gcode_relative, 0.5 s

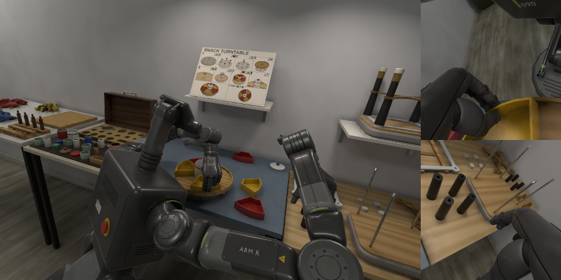R 521 -333 193, 0 0 -100, 92 -39 0, 96, tips 15 -12 123, 24 105 124, 6 106 125, -11 40 72, -21 38 70. L 373 15 74, 1 2 -100, 51 86 2, 0, tips 15 -37 124, 23 -50 125, 6 -50 125, -10 -43 56, -22 -42 51. Base. Camera -105 -586 594, 58 73 -37, 80 -60 8

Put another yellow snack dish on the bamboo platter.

T1 G91 G1 X1.6 Y18.2 Z-5.5 A0.1 B0.0 C-1.4 S80.4
T1 M100 (thumb) 0.2 11.2 1.1
T1 M100 (index) 0.4 -15.2 1.3
T1 M100 (middle) 0.6 -12.1 0.0
T1 M100 (ring) 0.2 -0.1 -1.6
T1 M100 (little) 0.7 -0.3 -1.3
T2 G91 G1 X0.0 Y-0.5 Z-1.4
T2 M100 (thumb) -6.5 42.4 26.2
T2 M100 (index) 6.1 -21.7 12.4
T2 M100 (middle) 3.1 -20.8 14.6
